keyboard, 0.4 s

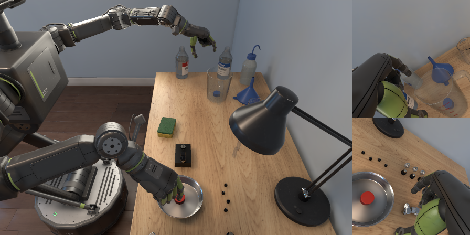R -39 568 315, 0 100 0, 96 0 -29, 47, tips 15 4 124, 15 89 125, 6 44 74, -10 40 66, -22 39 60. L 122 480 940, 31 95 2, -95 31 -6, 47, tips 15 -4 125, 15 -89 125, 6 -43 74, -10 -40 66, -21 -39 59. Camera 728, -1 68 73, 100 1 0

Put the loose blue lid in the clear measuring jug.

L> a5 r3 x1
